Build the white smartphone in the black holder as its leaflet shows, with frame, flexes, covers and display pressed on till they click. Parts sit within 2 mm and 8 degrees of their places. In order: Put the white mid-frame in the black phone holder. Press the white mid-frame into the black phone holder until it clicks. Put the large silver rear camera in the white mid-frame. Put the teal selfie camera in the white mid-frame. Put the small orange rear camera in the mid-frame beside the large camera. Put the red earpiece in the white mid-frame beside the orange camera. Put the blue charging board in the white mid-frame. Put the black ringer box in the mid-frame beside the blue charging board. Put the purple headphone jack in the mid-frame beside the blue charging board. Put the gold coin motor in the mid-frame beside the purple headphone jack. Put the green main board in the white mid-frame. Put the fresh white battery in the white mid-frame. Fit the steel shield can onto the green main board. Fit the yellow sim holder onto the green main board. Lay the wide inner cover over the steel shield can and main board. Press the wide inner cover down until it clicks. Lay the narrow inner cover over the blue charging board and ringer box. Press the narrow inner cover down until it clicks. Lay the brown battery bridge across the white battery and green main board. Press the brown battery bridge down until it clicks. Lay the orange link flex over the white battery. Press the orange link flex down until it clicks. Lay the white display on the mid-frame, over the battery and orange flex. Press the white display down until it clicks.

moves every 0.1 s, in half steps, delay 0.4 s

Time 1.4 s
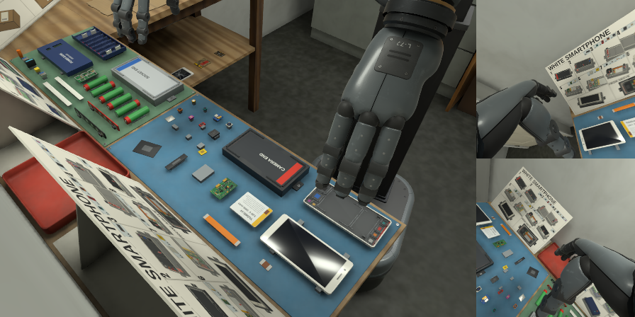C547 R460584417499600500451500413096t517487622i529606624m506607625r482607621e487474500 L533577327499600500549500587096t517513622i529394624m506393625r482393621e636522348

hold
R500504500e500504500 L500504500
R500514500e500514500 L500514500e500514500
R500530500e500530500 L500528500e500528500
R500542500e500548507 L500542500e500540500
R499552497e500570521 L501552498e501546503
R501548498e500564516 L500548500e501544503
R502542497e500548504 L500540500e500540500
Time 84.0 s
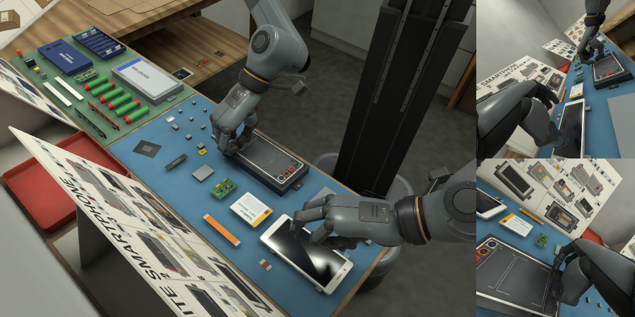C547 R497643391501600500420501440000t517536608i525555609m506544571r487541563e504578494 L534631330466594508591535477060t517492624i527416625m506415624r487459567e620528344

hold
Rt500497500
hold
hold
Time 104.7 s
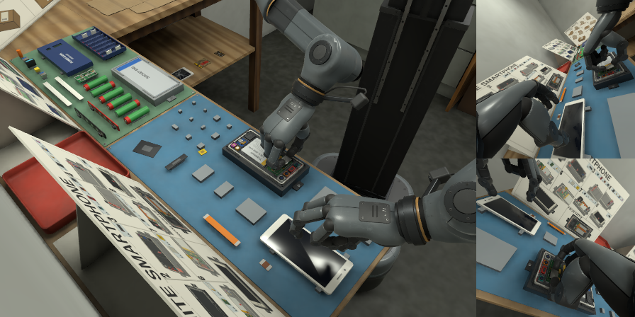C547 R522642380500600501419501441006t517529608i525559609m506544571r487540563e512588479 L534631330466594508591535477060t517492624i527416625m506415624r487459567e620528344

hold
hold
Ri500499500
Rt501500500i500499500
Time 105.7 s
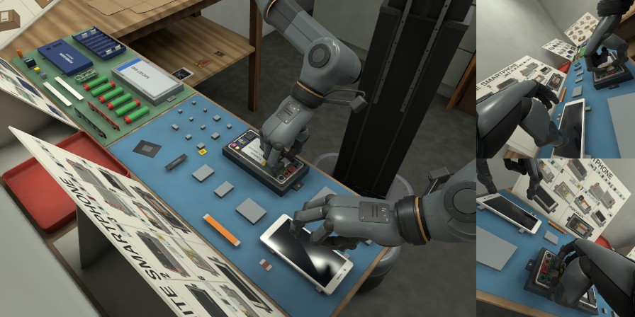C547 R522643379500600501419501441007t518529608i525560609m506544571r487540563e512588479 L534631330466594508591535477060t517492624i527416625m506415624r487459567e620528345

R500490500m500500502
R499474502
R485464505500502500500m500500501
R460464514501506498500e478484515
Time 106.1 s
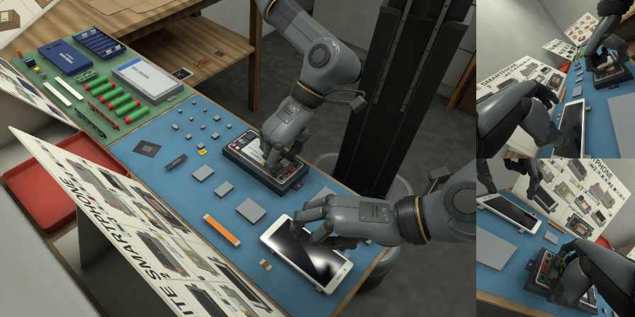C547 R522643379500600501419501441010t517527608i525564609m506544573r487540565e512588479 L534631330466594508591535477060t517492624i527416625m506415624r487459567e620528344

R434474522501508498500t500505500i500495500e469476526
R412488528500508500500e470470536
R400500532502508501500i500495500e472466539
R395502534502510501500i500495500e472464539
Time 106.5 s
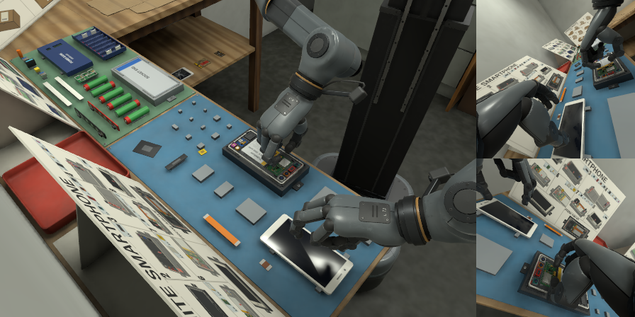C547 R520638380501600501419501442009t517528608i526564609m506544574r487540566e511587480 L534631330466594508591535477060t517492624i527416625m506415624r487459567e620528344

R398502533499510502500t500501500i500495500e474466536
R404502530499510502500t500502500i500495500e479468532
R420514525500510500500t500503500i500495500e488478521
R446532517500508500500t500504500i500495500
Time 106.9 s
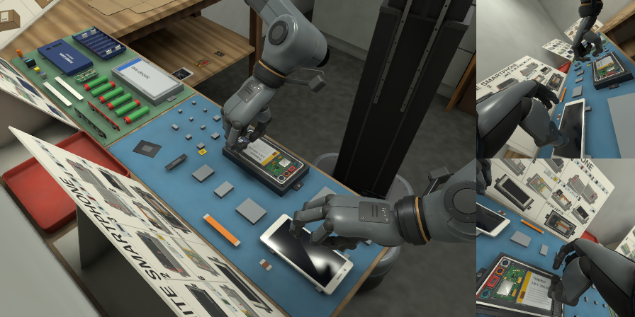C547 R500635386501600501415501447002t517533608i525559609m506544575r487540566e504581487 L534631330466594508591535477060t517492624i527416625m506415624r487459567e620528344

R471544511t500504500
R489542503499504502500t500504500
R499530502t500504500
Rt500505500
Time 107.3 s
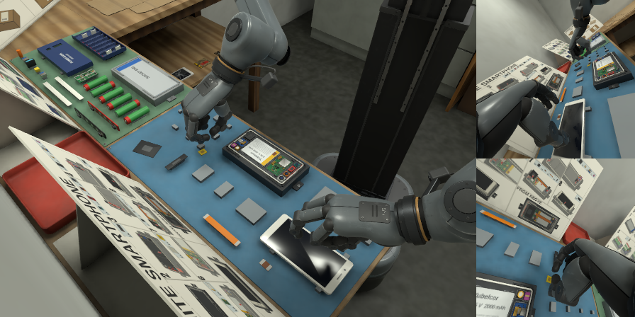C547 R481637392501600501411501453000t517535608i524553609m506544575r487540566e500574493 L534631330466594508591535477060t517492624i527416625m506415624r487459567e620528344

Rt500501499i500498499
Rt500501498m500500498r500500498
R500500500m500500497
R500506500r500500497
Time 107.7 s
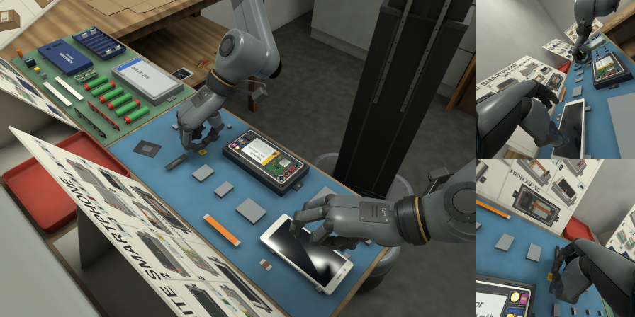C547 R479645393500600500410501456000t517539608i524551609m506544575r487540566e502576493 L534631330466594508591535477060t517492624i527416625m506415624r487459567e620528344

R498518499i500498499m500500498
R498524499501500498500
R500520500m500500499
R500512500
R500506500
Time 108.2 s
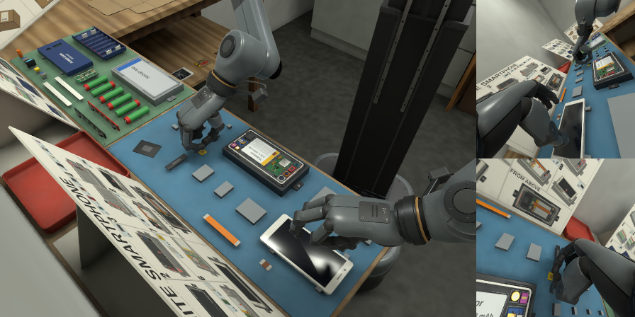C547 R479645393500600500410500456000t517539607i524550609m506544572r487540564e502577493 L534631330466594508591535477060t517492624i527416625m506415624r487459567e620528345

R503504499500498500500
R506504494500492500500
R509504492500486500500
R509502492500484500500
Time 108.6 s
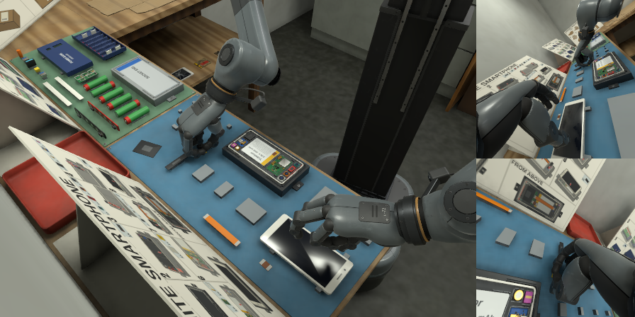C547 R479649393501600501410501456000t517539607i524550609m506544571r487540563e503578492 L534631330466594508591535477060t517492624i527416625m506415624r487459567e620528345

R510502490500486500500
R509502489500486500500t501502500
R507498492500490500500t501501500i500501500
R503488499t501497500i501506500m500500502r500500501
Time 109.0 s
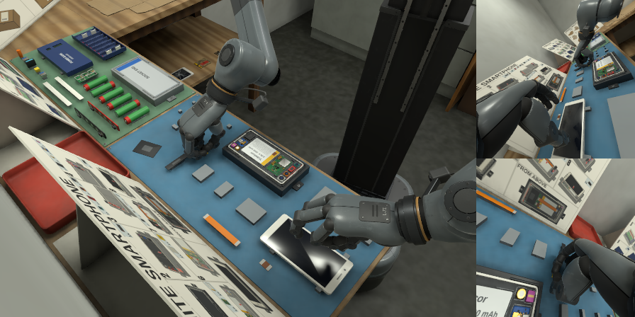C547 R479650392501600501413501451000t517539607i524550608m506544571r487540563e503577492 L534631330466594508591535477060t517492624i527416625m506415624r487459567e620528345

R498480503500500500500t500492500i501511500m500500503r500500503e488488505
R491480508500504500500t500491501i501512500m500500504
R491486508500504500500
Rt500496500r500500501
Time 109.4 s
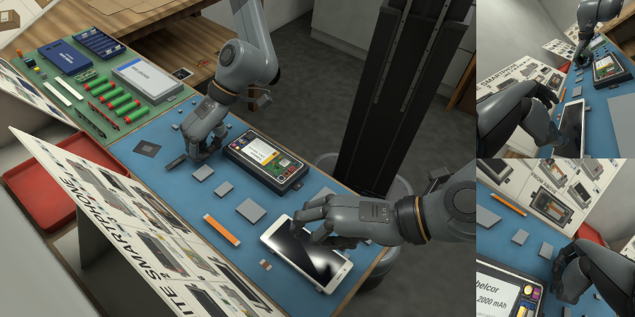C547 R481649390501600501418501443000t517539607i524550609m506544571r487540563e502577491 L534631330466594508591535477060t517492624i527416625m506415624r487459567e620528345

hold
hold
hold
R499510502500508500500
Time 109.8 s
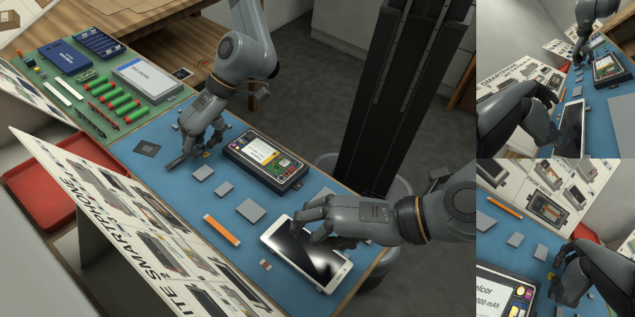C547 R480646392501600501417501444006t517531608i525562609m506544575r487540566e500574493 L534631330466594508591535477060t517492624i527416625m506415624r487459567e620528344

R500518504500512500500
R501520503500510500500
R500518500
R500512500500502500500
hold
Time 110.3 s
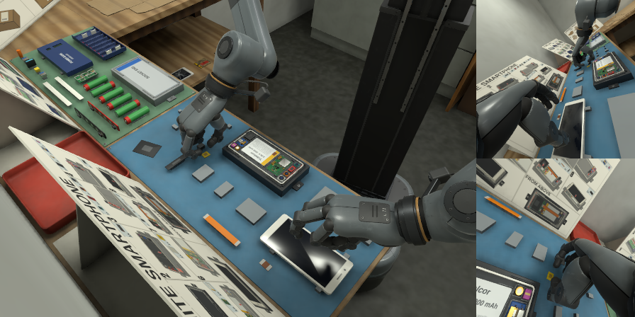C547 R480647392501600501416501446008t517529607i525563609m506544575r487540566e500575493 L534631330466594508591535477060t517492624i527416625m506415624r487459567e620528344

hold
Rt500504501i500496501
hold
Ri500496500
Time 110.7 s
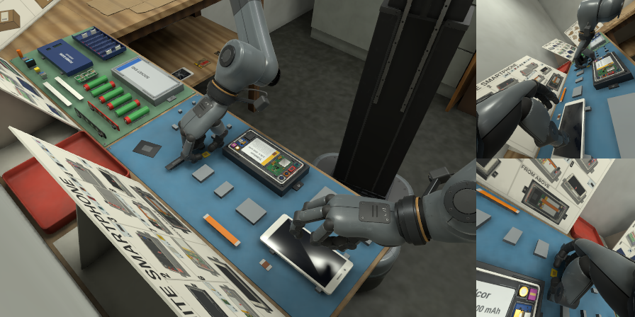C547 R480650392501600501413501450008t517529607i525563608m506544575r487540566e502577492 L534631330466594508591535477060t517492624i527416625m506415624r487459567e620528344

R499504502500500500500t500503500i500495500
Ri500495500
Rt500498500i500499500
Rt500499499i500499499m500500498r500500499
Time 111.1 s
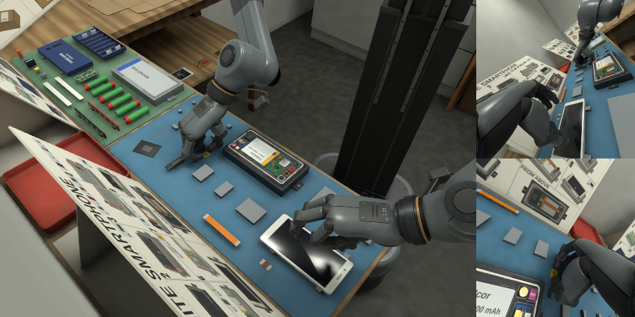C547 R480650392501600501413501450004t517532608i525560609m506544575r487540566e502577492 L534631330466594508591535477060t517492624i527416625m506415624r487459567e620528344

Rm500500497r500500498
R501496503t500502499i500498499r500500497
R501482503t500502500m500500498
R500462500t500503500m500500498
R500444500500498500500
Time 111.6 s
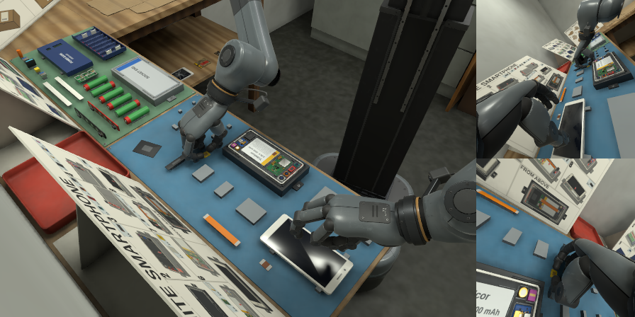C547 R480650392501600500413501450003t517531607i525558609m506544574r487540566e502577492 L534631330466594508591535477060t517492624i527416625m506415624r487459567e620528344

R512440495500496500500r500501499e483480506
R530450488500496500500e489490496
R553470477500496500500e501508482
R571486470502494501500
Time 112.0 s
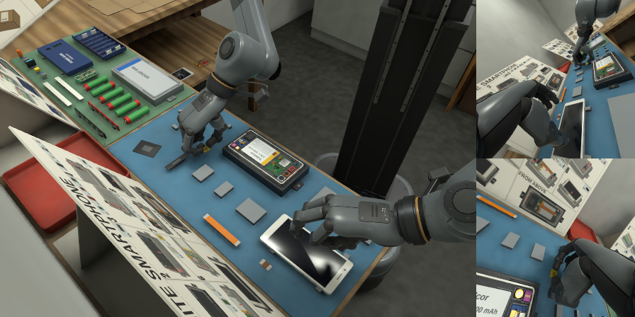C547 R480645392501600500413501450003t517532608i525558609m506544571r487540563e501576493 L534631330466594508591535477060t517492624i527416625m506415624r487459567e620528344

R581494464500494500500
R587500462501494498500
R588500461501494498500
R587500462500494500500e524530451
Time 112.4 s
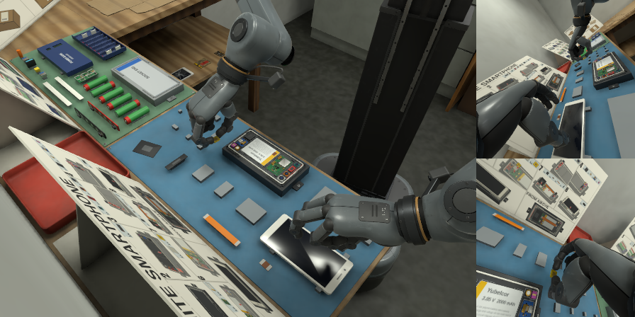C547 R488636389500600500415500447003t517532608i525558609m506544571r487541563e500575492 L534631330466594508591535477060t517492624i527416625m506415624r487459567e620528344

R575506467500496500500e521524456
R559516474500496500500e520520465
R539524485500496500500
R517526494
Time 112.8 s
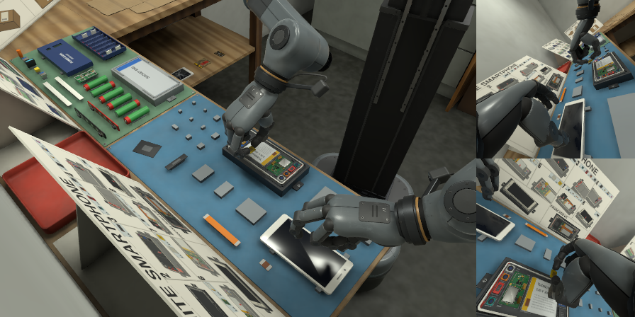C547 R506635380501600501418501443003t517532608i525558609m506544571r487541563e505582484 L534631330466594508591535477060t517492624i527416625m506415624r487459567e620528344

R504522498
R500510500
hold
hold
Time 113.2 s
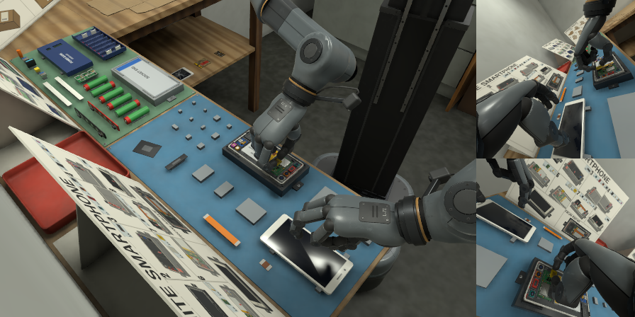C547 R518639376500600501419501441003t517532608i525558609m506544571r487541563e509586476 L534631330466594508591535477060t517492624i527416625m506415624r487459567e620528344

R500504500
R498508499498502499500
R498508499
R500504500
hold
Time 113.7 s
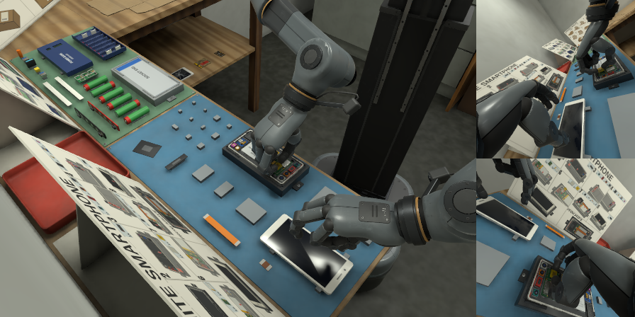C547 R518641376500600501419501441003t517532608i525558609m506544571r487541563e510587476 L534631330466594508591535477060t517492624i527416625m506415624r487459567e620528344

R500502500
hold
hold
hold
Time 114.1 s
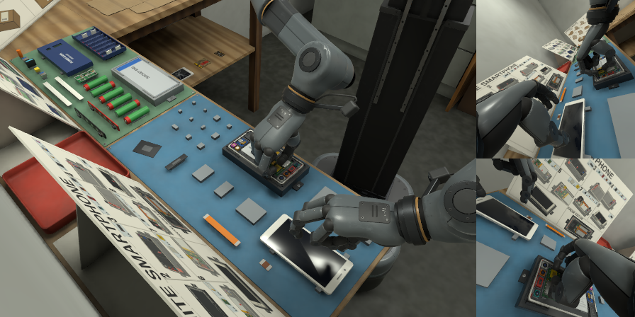C547 R517643375501600500419501442003t517532608i525558609m506544571r487541563e510587476 L534631330466594508591535477060t517492624i527416625m506415624r487459567e620528344

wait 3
R502500501
Rt501502499i500499500
Rt500501500
Rt500499500i500501500
Rt500498500
Rt500497500i500503500
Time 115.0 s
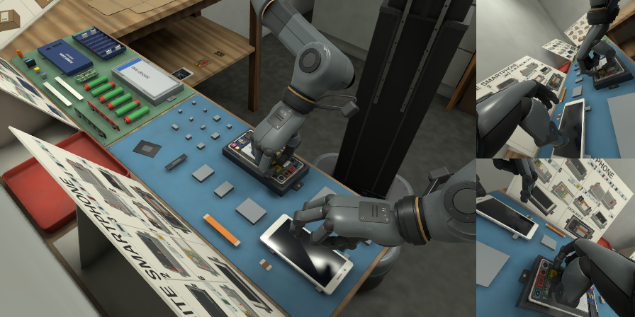C547 R517643375501600500419501442003t517532608i525558609m506544571r487541563e510587476 L534631330466594508591535477060t517492624i527416625m506415624r487459567e620528344

hold
Rt500499500i500503500
hold
R500498500t500498500i500503500
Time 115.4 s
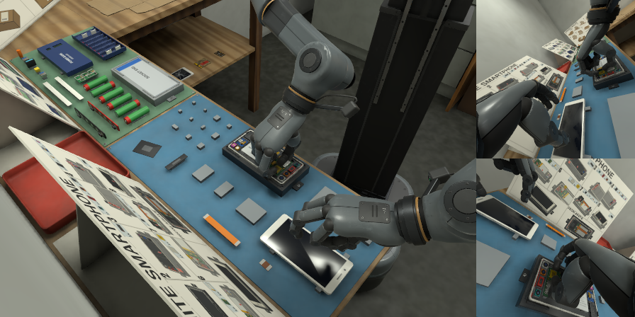C547 R517643376501600500419501442004t517531608i525558609m506544571r487541563e510587476 L534631330466594508591535477060t517492624i527416625m506415624r487459567e620528344

R499486502t500493501i501510500m500500502r500500502
R496470502500498500500t501490499i502517499m500500503r500499503
R478462506500494500500t500490500i501512500m500500503r500499503
R456462512502492501500i500505500m500500502
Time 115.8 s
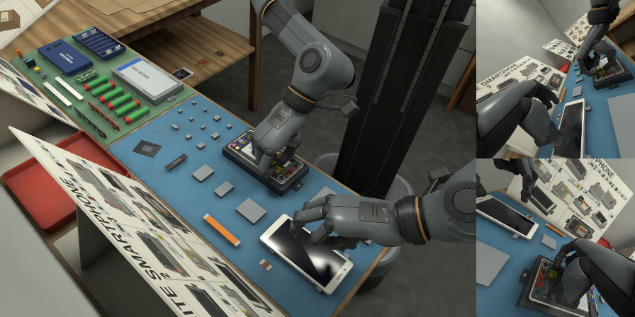C547 R517643376501600500419501442007t517529608i525562609m506544571r487541563e510587476 L534631330466594508591535477060t517492624i527416625m506415624r487459567e620528344

R432476521502490501500t500497500m500500502r500500501e458462533
R416492525500488500500r500500501e454452543
R406500526500486500500e457450547
R401502528500486500500e462448545
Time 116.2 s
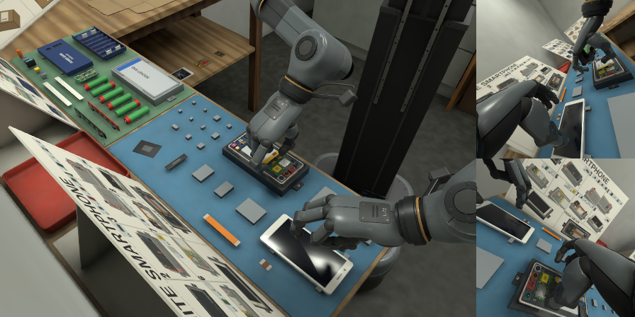C547 R514637376501600500420501440025t517519608i527576609m506544573r487540565e508586478 L534631330466594508591535477060t517492624i527416625m506415624r487459567e620528344

R401500528500486500500e464446542
R401500528500486500500e467444534
R401500528500486500500
R400500530500486500500
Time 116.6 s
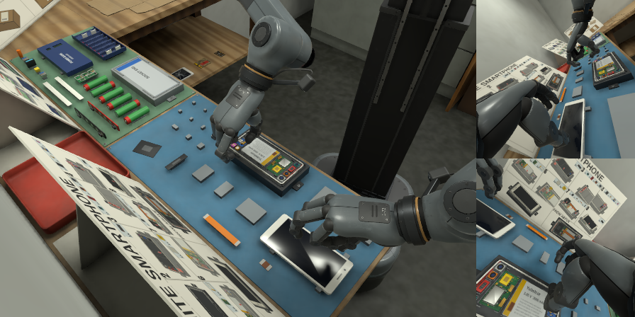C547 R496635382500600501426501432026t517518607i527575609m506544575r487540566e499577486 L534631330466594508591535477060t517492624i527416625m506415624r487459567e620528344

R401502531500486500500
R402502529498486499500
R406502526497486501500
R417506523499488502500
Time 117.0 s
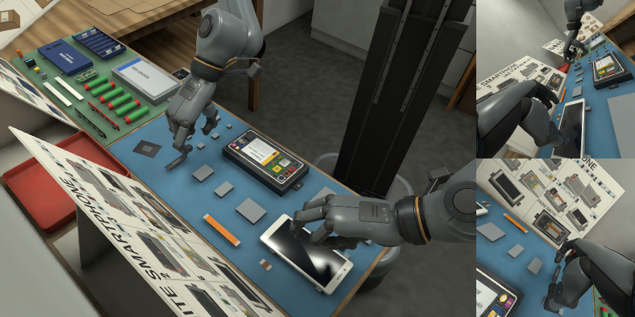C547 R474635388501600501434501425026t517518607i527575609m506544575r487540566e492565493 L534631330466594508591535477060t517492624i527416625m506415624r487459567e620528344

R439524518502490501500
R462538510500492500500
R484542504500494500500
R496534502
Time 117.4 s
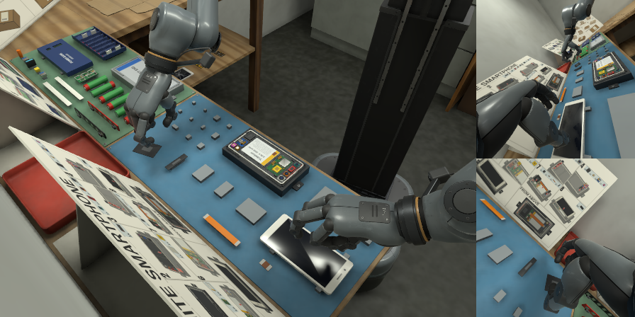C547 R453635394501600500442501418026t517518607i527575609m506544575r487540566e487555496 L534631330466594508591535477060t517492624i527416625m506415624r487459567e620528344

R502520501500498500500
hold
hold
hold
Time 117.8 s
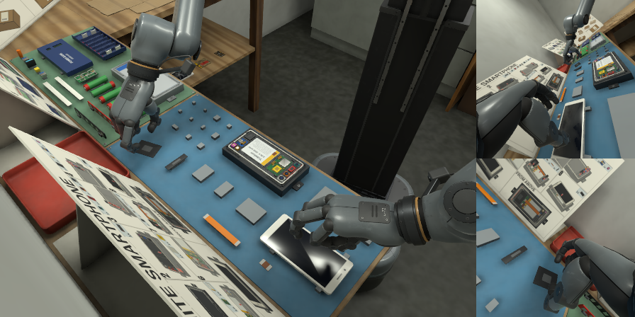C547 R446643396501600501447501415026t517518607i527575609m506544575r487540566e486555493 L534631330466594508591535477060t517492624i527416625m506415624r487459567e620528344

R500512500
R500524500499502502500
R500526500
R500520500
R500510500
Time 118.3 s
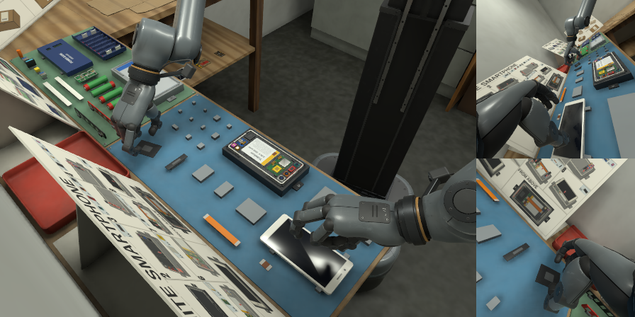C547 R446644396501600501448501415026t517518607i527575609m506544575r487540566e487556492 L534631330466594508591535477060t517492624i527416625m506415624r487459567e620528344

R502504501
hold
hold
R500502500
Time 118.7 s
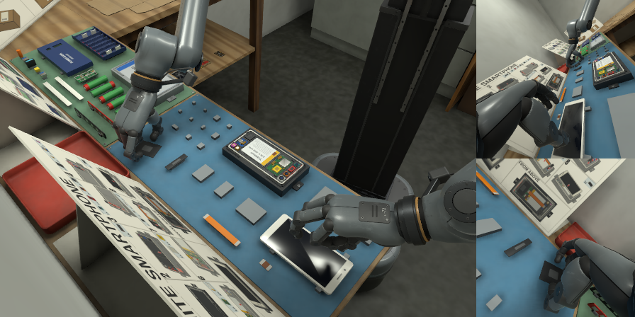C547 R446649396500600500447500415026t517518607i527575609m506544575r487540566e488560491 L534631330466594508591535477060t517492624i527416625m506415624r487459567e620528344

hold
Rt500503500i500498500
Rt500505500i500495500
hold
Ri500496500
Rt500502500i500496500
Rt500498500i500499500m500500499
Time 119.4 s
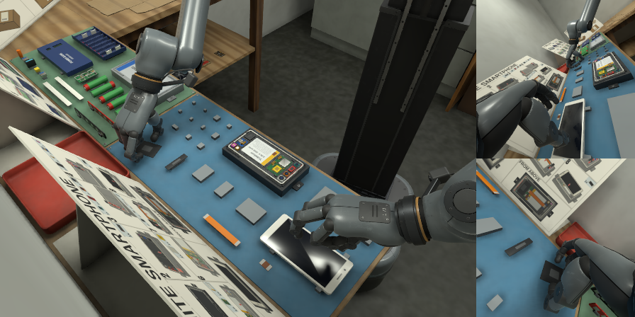C547 R446649396500600500447500415025t517518607i527575609m506544575r487540566e489561491 L534631330466594508591535477060t517492624i527416625m506415624r487459567e620528344

Rm500500498r500500499
Rr500500498
Rt500501500i500499500m500500498
Rr500500498
hold
R500500500m500500499
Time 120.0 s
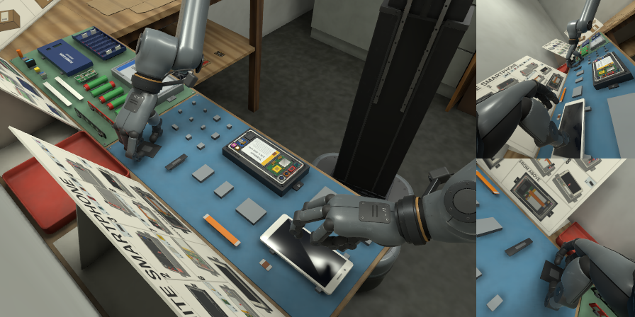C547 R446649396500600500447500415020t517520607i526570608m506544573r487540566e489561491 L534631330466594508591535477060t517492624i527416625m506415624r487459567e620528344

R500486500500498500500
R500468500500494500500
R503446499500484500500
R510436499500476500500e469424505
R530446492500472500500
R555466486500470500500
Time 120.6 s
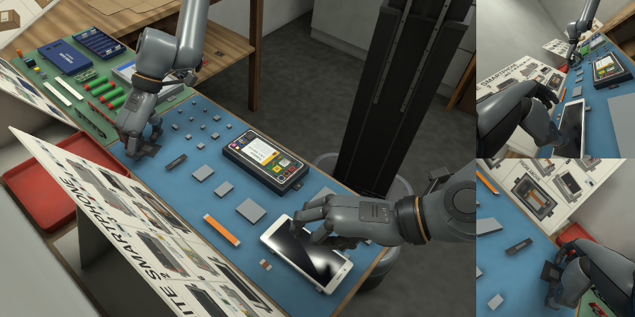C547 R446648396500600500447500415020t517521608i526570609m506544572r487540564e488560491 L534631330466594508591535477060t517492624i527416625m506415624r487459567e620528344

R577484480501468498500
R588494475501466498500
R593498475500464500500
R593498475500462500500
